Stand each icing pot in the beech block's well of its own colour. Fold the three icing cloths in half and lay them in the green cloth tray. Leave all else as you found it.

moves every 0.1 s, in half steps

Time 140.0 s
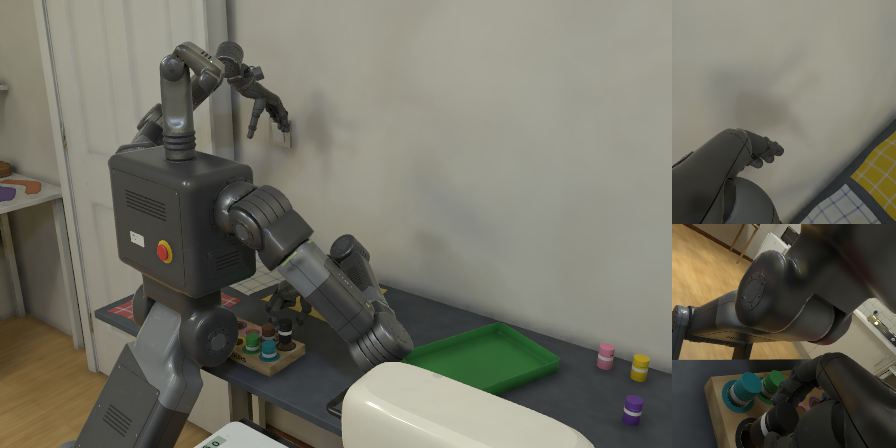C520 R471688587475597497404475489025t515527624i523566625m506568625r490543556l478542551e520663522 L454598691500600500425500434096t515512623i521394624m504394625r487393622l472396602e379596701

hold
hold
hold
R500502500499500498500
R499506498501500496500
R497508497500500494500
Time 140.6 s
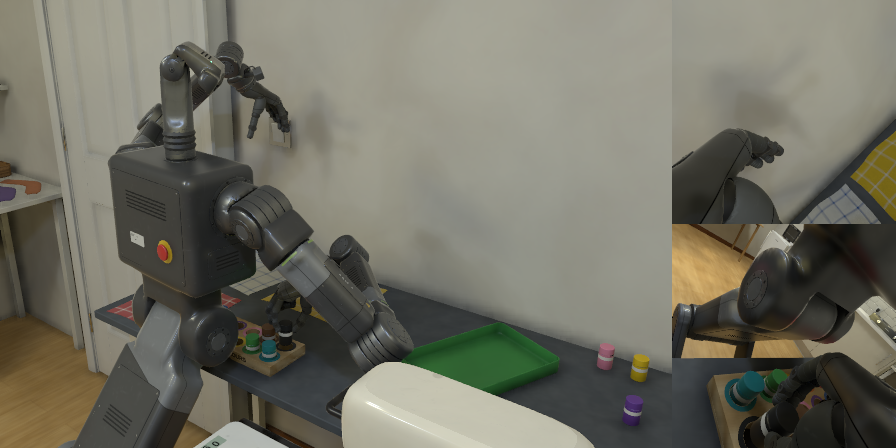C520 R471689587478597497403477489025t515527624i523566625m506568625r490543556l478542551e520663522 L454598691500600500425500434096t515512623i521394624m504394625r487393622l472396602e379596701

R497508497501500496500
R499508498501500497500
R500508500
R500508500
R500506500
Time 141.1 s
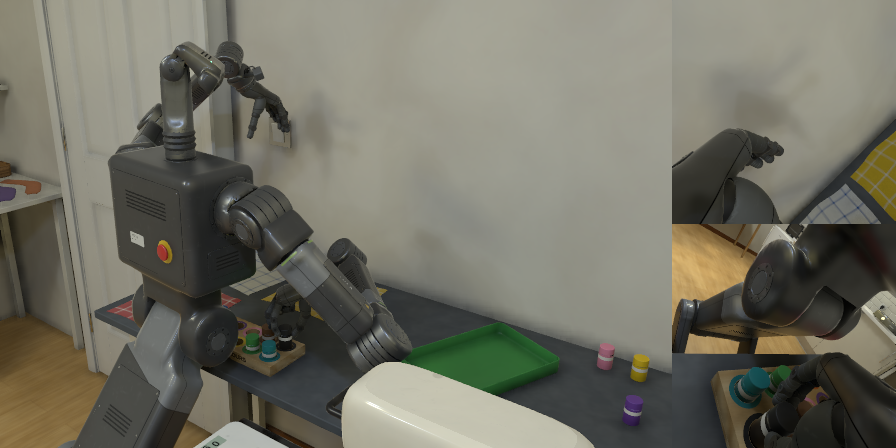C520 R471692587479598498403479489025t515527624i523566625m506568625r490543556l478542551e519663521 L454598691500600500425500434096t515512623i521394624m504394625r487393622l472396602e379596701

R500506500
R500508500
R500508500
R499508498
R499508498
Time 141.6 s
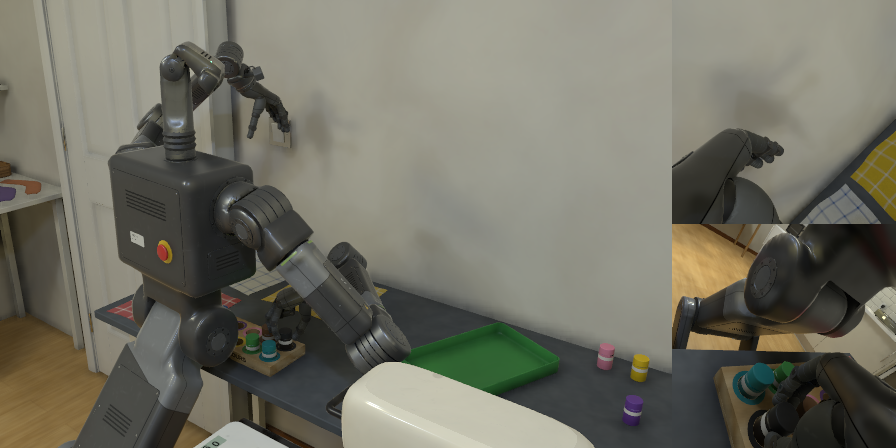C520 R471694587479598498403479489025t515527624i523566625m506568625r490543556l478542551e519663521 L454598691500600500425500434096t515512623i521394624m504394625r487393622l472396602e379596701

R500508500
R500508500
R500508500
R500508500
R500498500
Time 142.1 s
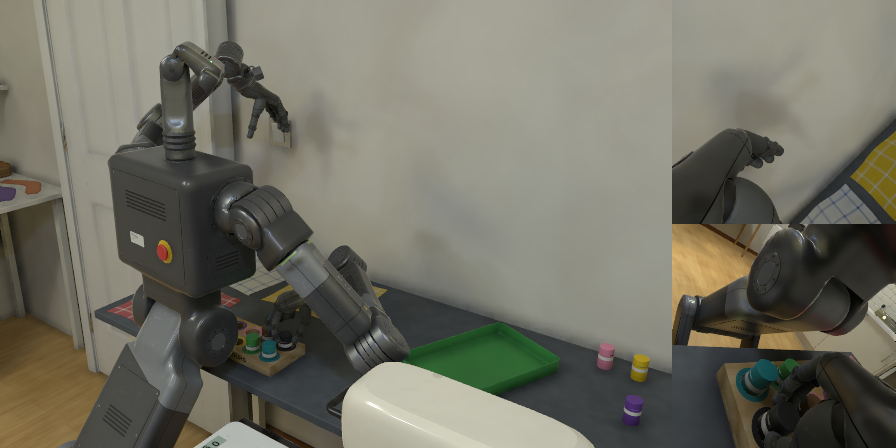C520 R471696587479598498403479489025t515527624i523566625m506568625r490543556l478542551e518664520 L454598691500600500425500434096t515512623i521394624m504394625r487393622l472396602e379596701

hold
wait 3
Rt502516495i499493498m500493498
hold
Rt501508498i500497499m500497499
Rt499500500i500501500m500499500
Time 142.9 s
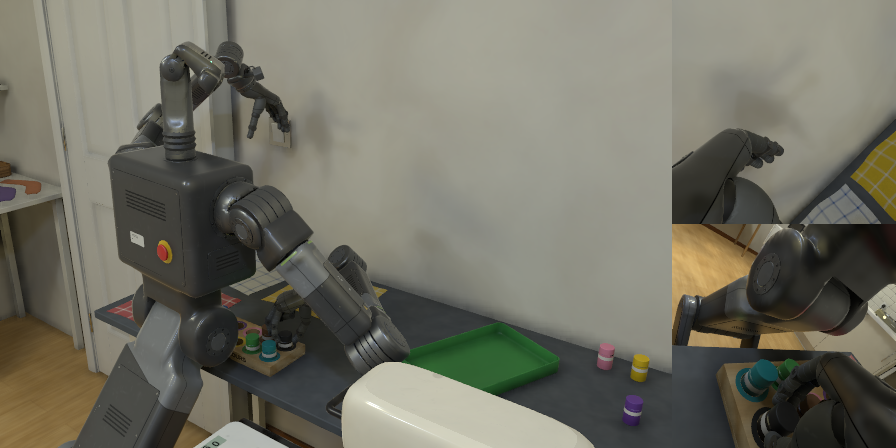C520 R471696587479598498403479489025t515527624i523566625m506569625r490543556l478542551e518664520 L454598691500600500425500434096t515512623i521394624m504394625r487393622l472396602e379596701

Rt500499500m500501500
Rt500498500i500501500m500502500
Rt500498500i500502500m500502500
Rt500497500i500503500m500503500
Rt500495500i500506500m500505500r500500503l500500502
Rm500503500r500500504l501498505
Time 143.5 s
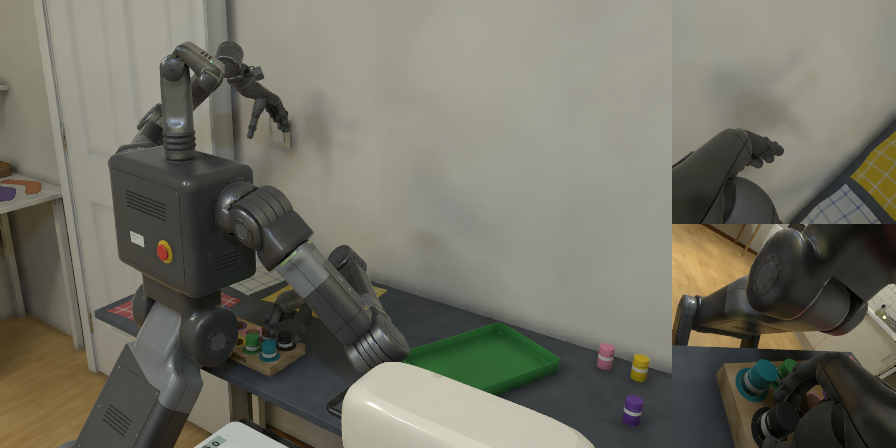C520 R471696587479598498403479489037t515521624i524572625m506574625r490543557l478542552e518664520 L454598691500600500425500434096t515512623i521394624m504394625r487393622l472396602e379596701

Rr500499504l501497505
Rr500498506l501498505
Rr500497504l500500503
Rr500498503l500500502
Rr500500502l500500502
Rr500500502
hold
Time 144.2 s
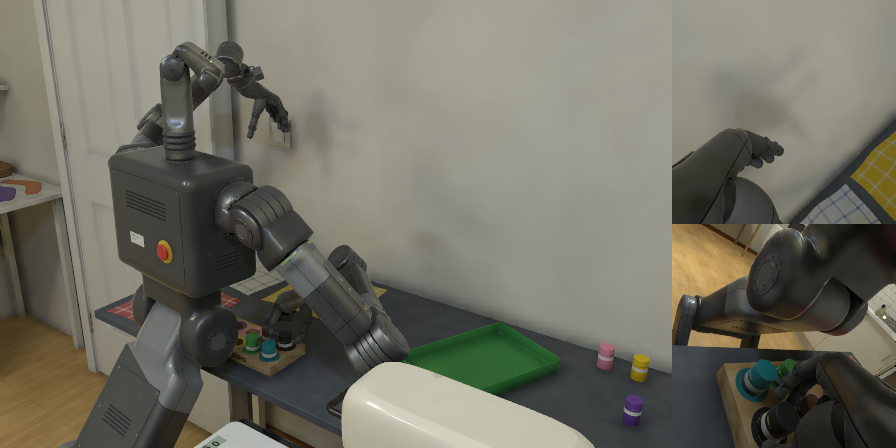C520 R471696587479598498403479489040t515519624i524574625m506575625r490540565l478539559e518664520 L454598691500600500425500434096t515512623i521394624m504394625r487393622l472396602e379596701

R500492500
R500480500t500499500i500501500m500501500
R504464501500502500500
R510454503500504500500
R527454516501512502500t501497500i500503500m500503500
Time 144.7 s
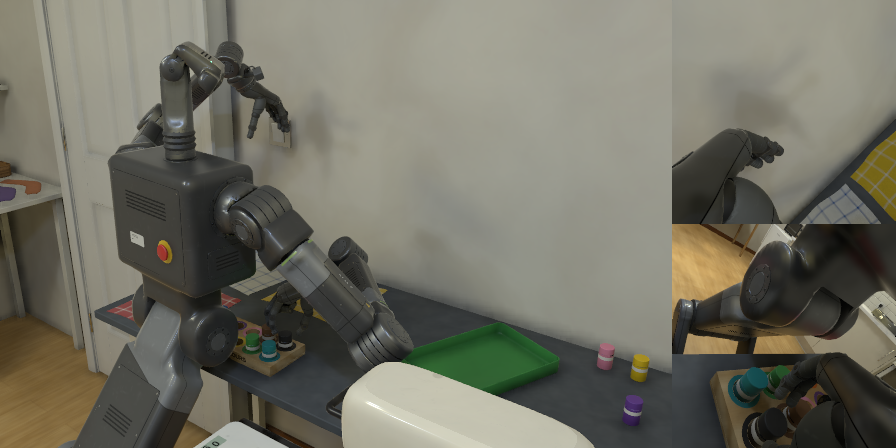C520 R472689587479598498403479490041t514519624i524575625m506575625r490540566l478539560e520662521 L454598691500600500425500434096t515512623i521394624m504394625r487393622l472396602e379596701

R547460530499522504500t501499500i500501500m500501500
R564470537499530504500t500496500i500504500m500504500
R575480537499536504500t500499500i500501500m501500500
R579488532501538504500t500496500i500504500m500503500
R576492524501538502500t500499500i500501500m501500500
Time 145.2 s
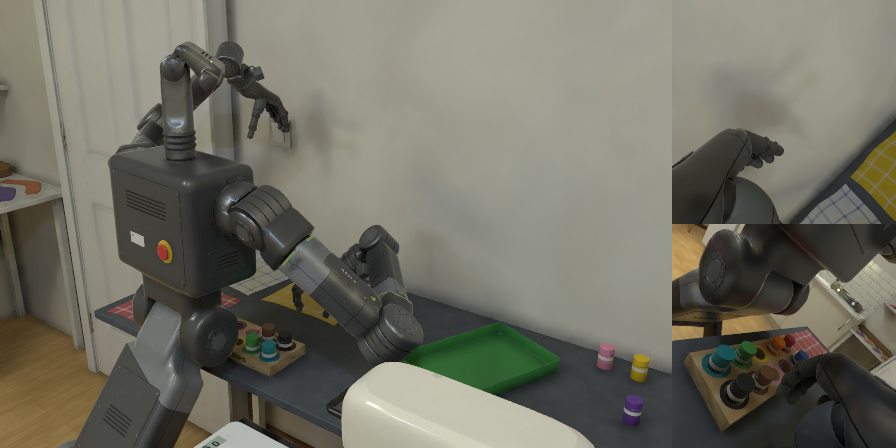C520 R488682596476597504405475517048t515516624i524578625m506578625r490540566l478539560e524657519 L454598691500600500425500434096t515512623i521394624m504394625r487393622l472396602e379596701

R574496518500538500500t500497500i500503500m500503500
R574496518499538498500t500499500i500500501m500501500
R574496518499538498500t500498500i500502500m500502500
R574496518500538500500t500499500i500500501m500500501
R574496518500538500500t500498500i500502500m500502500
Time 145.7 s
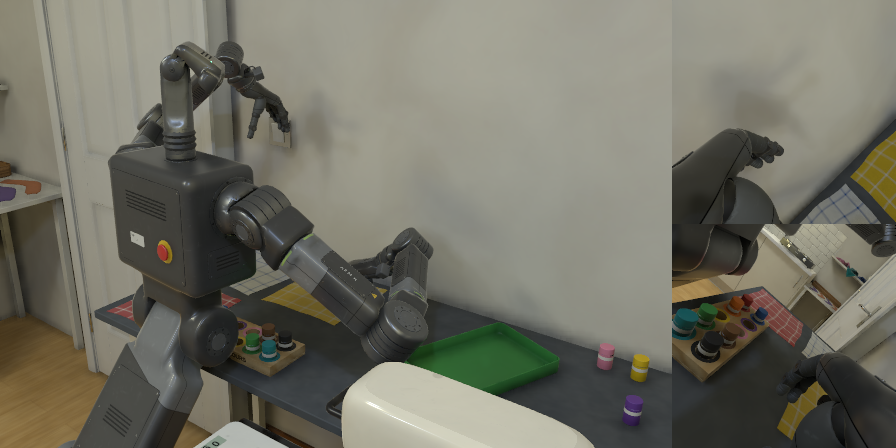C520 R509681602478597512417475550053t515513624i524581625m507581625r490540566l478539560e525652513 L454598691500600500425500434096t515512623i521394624m504394625r487393622l472396602e379596701

R574496518501538497500t500499500i500501500m500501500
R572496519501538497500t500498500i500502500m500502500
R572496519500538500500t500499500i500500499m499500500
R574494518500538500500t500498500i500502500m500502500
R574494518499538498500t500499500i500501500m500501500
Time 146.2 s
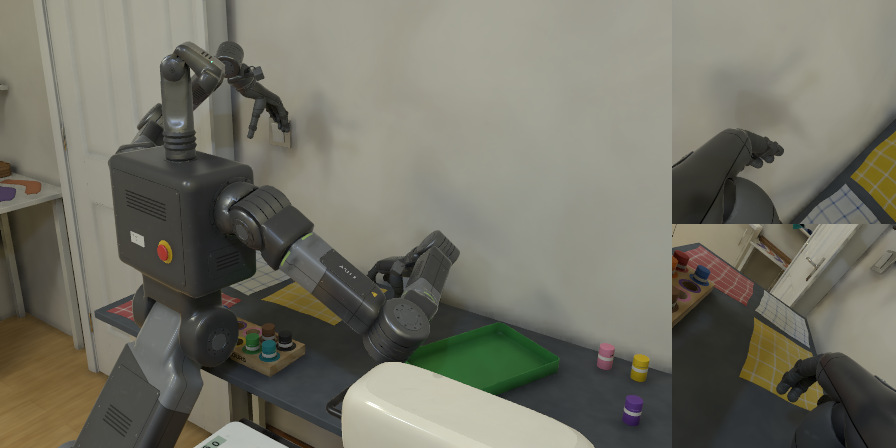C520 R529680607484597519439475576056t515511624i524582625m506582625r490540566l478539560e526650512 L455598691500600500425500434096t515512623i521394624m504394625r487393622l472396602e379596701

R574494518499538498500t500498500i500502500m500502500
R573496515499538498500m500501500
R572496506501538497500
R574496493502538499500
R574498482500538500500
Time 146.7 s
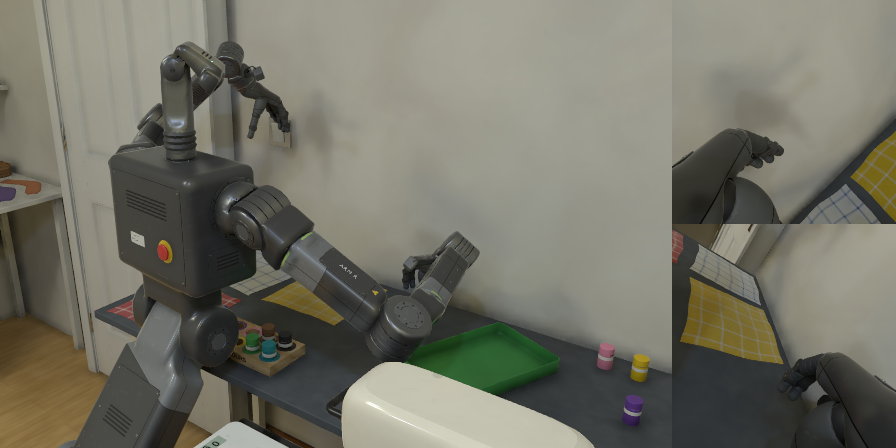C520 R550679610492597523470475592060t515509624i524584625m506584625r490540566l478539560e527648511 L455598691500600500425500434096t515512623i521394624m504394625r487393622l472396602e379596701

R575500478499538498500
R575498478499538498500
R575498478500538500500
R554498483500528500500
R523498492499514498500
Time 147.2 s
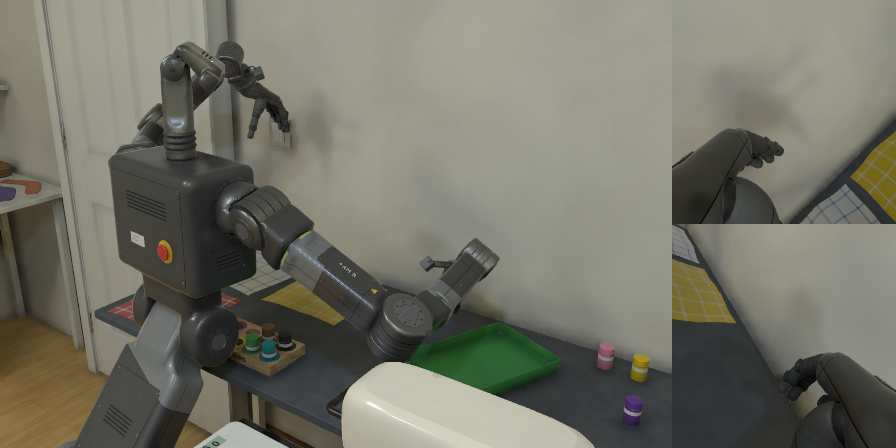C520 R570680604499597524501476597060t515509624i524584625m506584625r490540566l478539560e526646508 L455598690500600500425500434096t515512623i521394624m504394625r487393622l472396602e379596701

hold
hold
hold
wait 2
R496498501
hold
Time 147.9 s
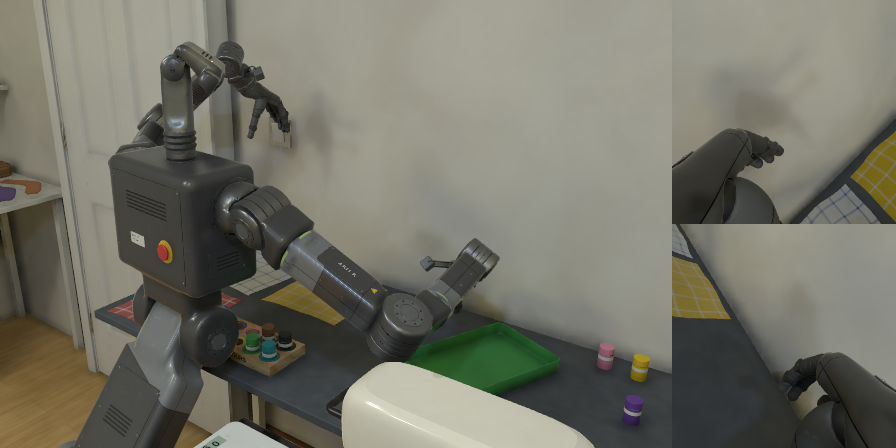C520 R570680604500597524503476597060t515509624i524584625m506584625r490540566l478539560e526646507 L455598690500600500425500434096t515512623i521394624m504394625r487393622l472396602e379596701

hold
R504498499500502500500
R531498491500514500500
R560496483502530499500
R575496478502538499500
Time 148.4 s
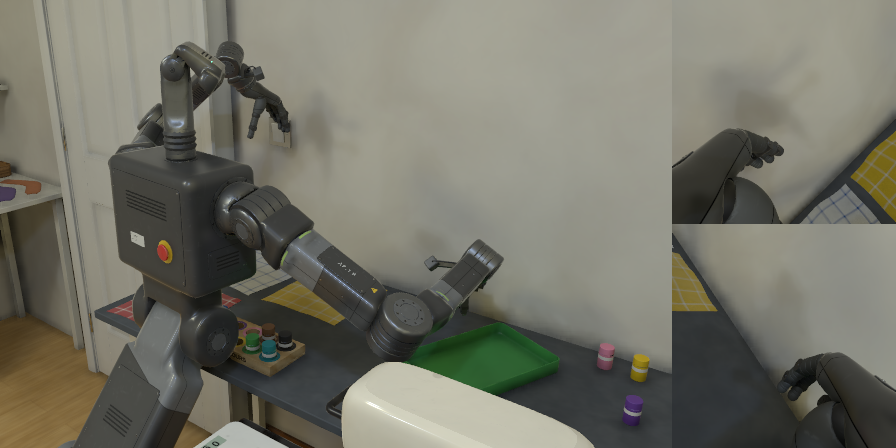C520 R577679602503597524513475596060t515509624i524584625m506584625r490540566l478539560e527645507 L455598691500600500425500434096t515512623i521394624m504394625r487393622l472396602e379596701

R576498475500538500500
R575498478500538500500
R575498478499538498500
R573498479499538498500
R575496478499540498500
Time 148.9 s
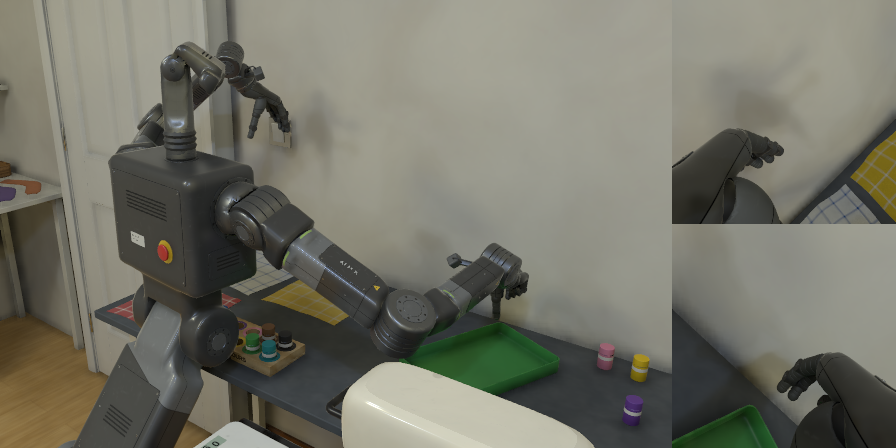C520 R598680596511597522546475585060t515509624i524584625m506584625r490540566l478539560e528644510 L455598690500600500425500434096t515512623i521394624m504394625r487393622l472396602e379596701

R571496473499540498500
R566498464499538498500
R553500445500538500500
R544498425500538500500
R536498415499538498500
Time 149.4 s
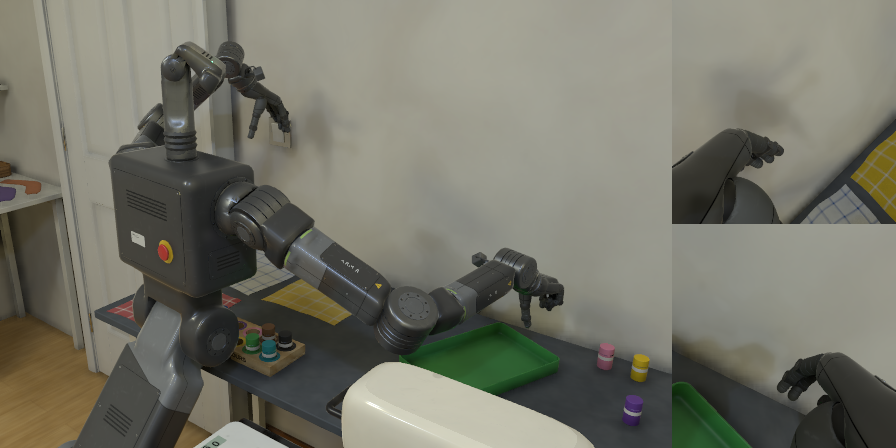C520 R615680583518597517573476564060t515509624i524584625m506584625r490540566l478539560e529643510 L455598691500600500425500434096t515512623i521394624m504394625r487393622l472396602e379596701

R533498414499538498500
R533500414500538500500
R536500415498538501500
R536500415497538499500
R536498415499538498500
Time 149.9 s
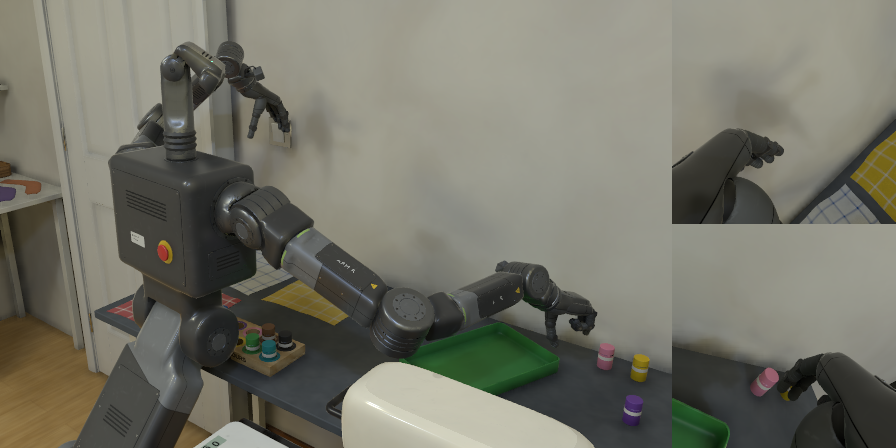C520 R626681560523597509591476534060t515509624i524584625m506584625r490540566l478539560e527641504 L455598690500600500425500434096t515512623i521394624m504394625r487393622l472396602e379596701

R534498416500538500500
R536500415498538501500
R536500415498538501500
R537500417499538498500
R535502424499534498500
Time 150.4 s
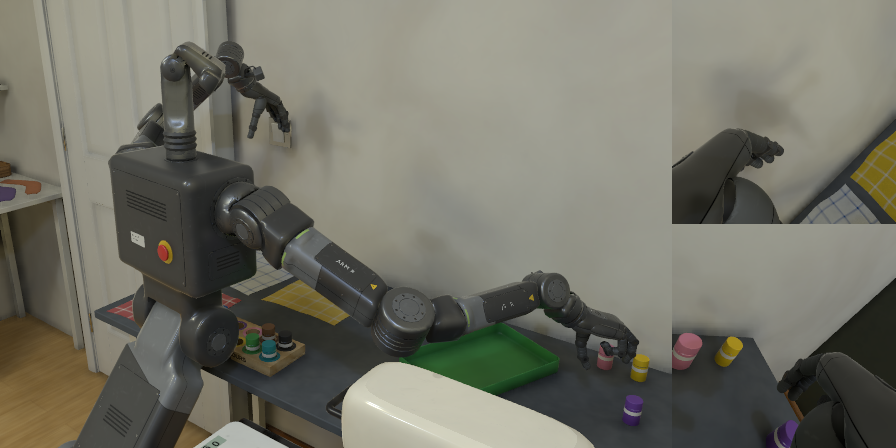C520 R636681536524597501597476500060t515509624i524584625m506584625r490540566l478539560e528641505 L455598690500600500425500434096t515512623i521394624m504394625r487393622l472396602e379596701

R534506435498530501500
R533514455498520501500
R530522477499510498500
R522520490499504498500
R514514497
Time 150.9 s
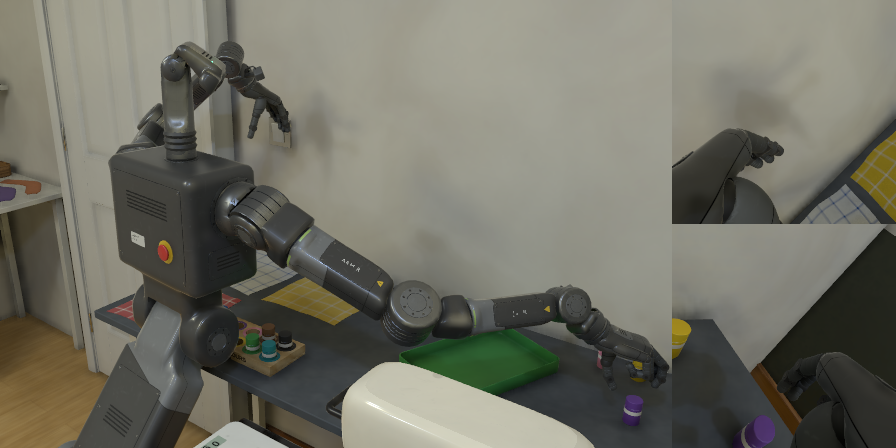C520 R645686525524597497596476485060t515509624i524584625m506584625r490540566l478539560e532641514 L455598690500600500425500434096t515512623i521394624m504394625r487393622l472396602e379596701

R506504500
hold
hold
hold
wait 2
R498494501
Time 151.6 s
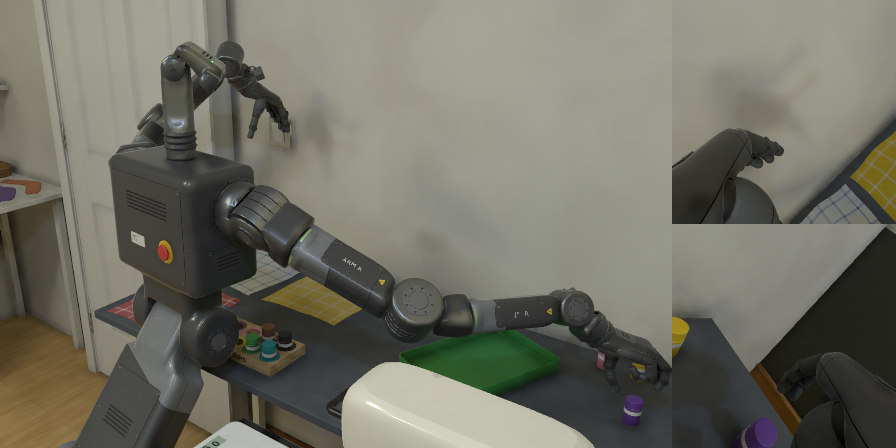C520 R646687525524597497596476485060t515509624i524584625m506584625r490540566l478539560e533641516 L455598690500600500425500434096t515512623i521394624m504394625r487393622l472396602e379596701

hold
hold
hold
R496502501t500501500i500499500m500499500
R496510501t500503500i500497500m500497500
R496522501t500505500m500498500
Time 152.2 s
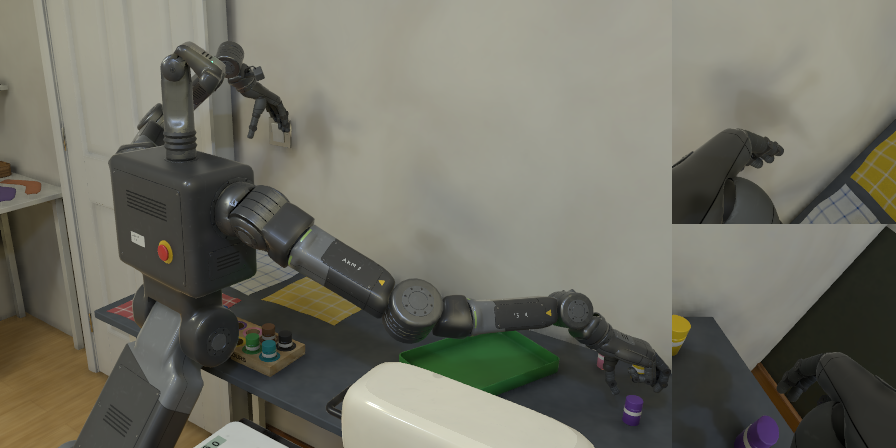C520 R646689525524597497596476485056t515511624i524582625m506582625r490540566l478539560e533642516 L455598690500600500425500434096t515512623i521394624m504394625r487393622l472396602e379596701

R496528501t500502500m500498500
R496532501t500502500i500499500
R498528501t501507499i500496500m500495499r500500498l501500498
R498520501t500501500i500499500m500499500r500500501l501500500
R498512501t500506500i500496500m500496500r500500499l500500499
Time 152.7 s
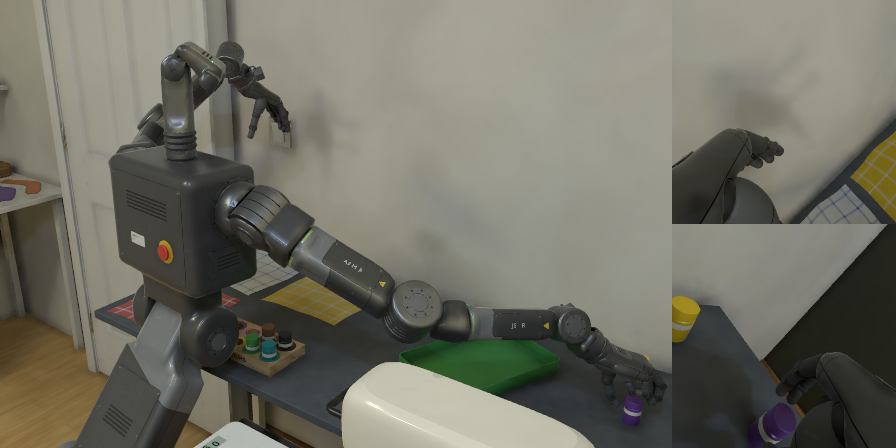C520 R646696525524597497596476485048t515516624i524579625m506579625r490540566l479539559e533644520 L455598690500600500425500434096t515512623i521394624m504394625r487393622l472396602e379596701

Rt500499500i500499500m500499500r500500501l500500501
Rt500499500m500499500
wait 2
Rt500502500i500497500m500497500
Rt500505500i500495500m500495500
hold
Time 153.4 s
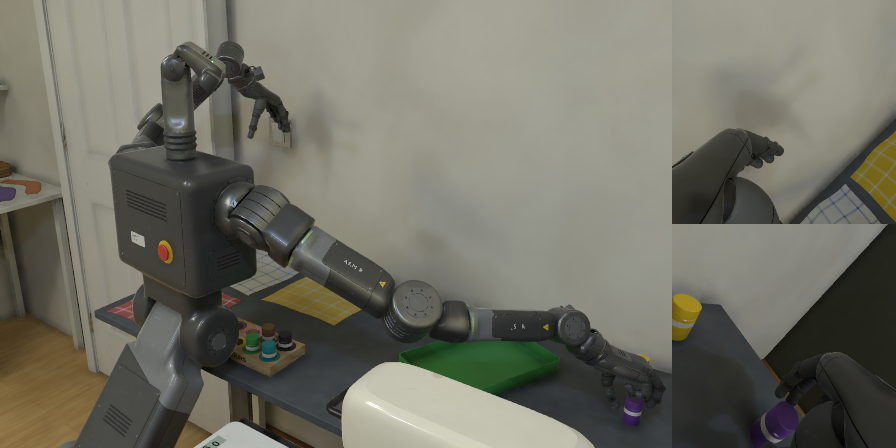C520 R645697525524597497596476485043t515517624i524576625m506575625r490540566l479539560e533644520 L455598690500600500425500434096t515512623i521394624m504394625r487393622l472396602e379596701

Rt500504500i500495500m500495500
Rt500503500i500495500m500495500
Rt500503500m500495500
Rt500503500i500495500m500495500
Rt500504500i500496500m500495500
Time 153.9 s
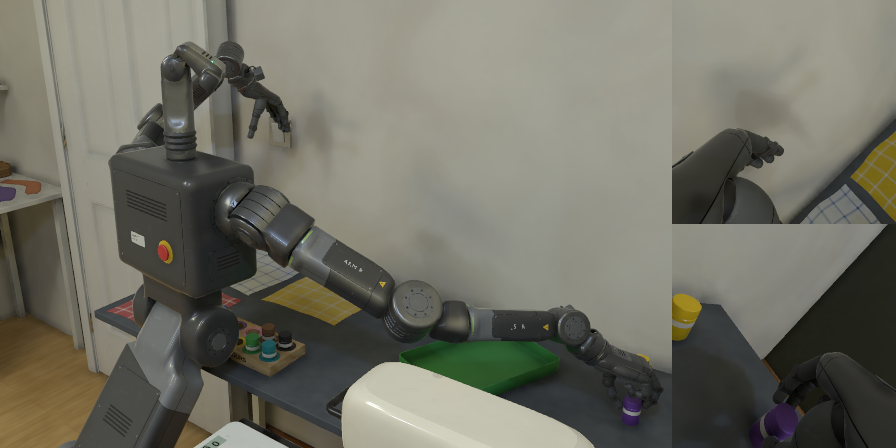C520 R645697525524597497596476485031t515523624i524569625m506568625r490540566l479539560e533644520 L455598690500600500425500434096t515512623i521394624m504394625r487393622l472396602e379596701

Rt500504500i500495500m500495500
Rt500499500i500495500m500501500
Ri500495500
Rt500504500i500499500m500497499
Rt501512498i499498499m500493498r500500498l500500499
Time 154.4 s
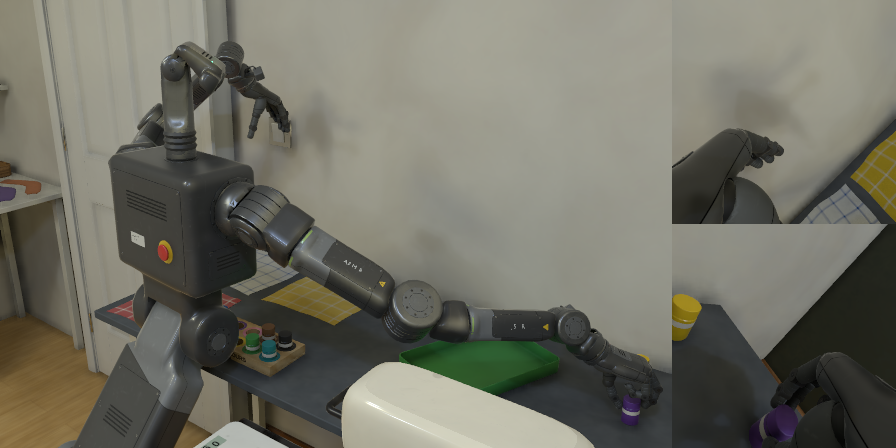C520 R645697525524597497596476485028t515522624i524563626m506567625r490540566l479539560e533644520 L455598690500600500425500434096t515512623i521394624m504394625r487393622l472396602e379596701

Rt501513498i499498499r500500497l501500497
Rt501513497i499495498m500494498
Rm500493498r500500497
Rt500513497r500500497l501500498
Rl500500498
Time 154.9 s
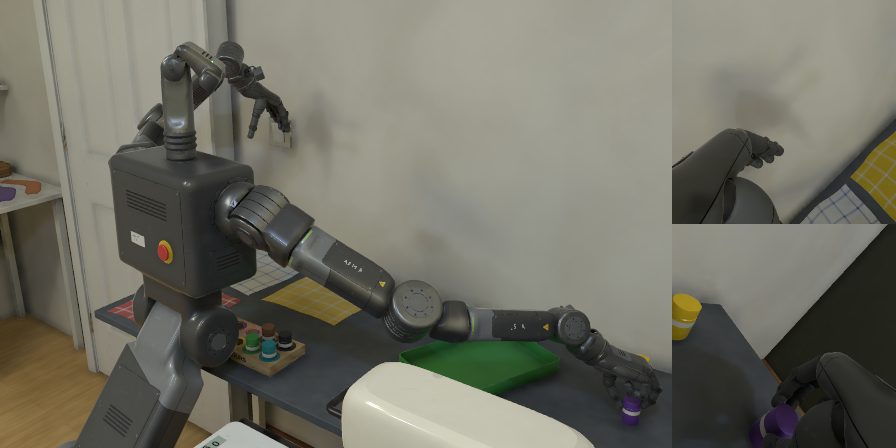C520 R645697525524597497596476485025t516525624i524564625m506566625r490540561l479540556e533644520 L455598690500600500425500434096t515512623i521394624m504394625r487393622l472396602e379596701

Rr500500497l500500498
R498496501l500500498
R496486501r500501497l500501498
R494472502i499495499l500501498
R492454501t501514496m500492497r500501498l500501498
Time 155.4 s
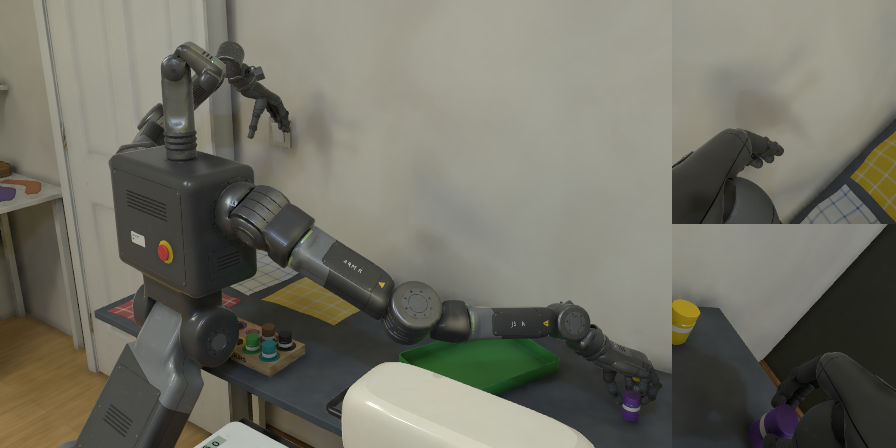C520 R645695526524597497596476485025t515525624i524564625m506566626r490540558l478540553e533644518 L455598690500600500425500434096t515512623i521394624m504394625r487393622l472396602e379596701

R490442501r500501499
R485436512500496500500i499494498r500501499l500501499e493480462
R478440527500488500500t500515497l500501499
R468460549500478500500t500516496i499493498m499491497r499501499
R462482568500470500500t501517496r499501499
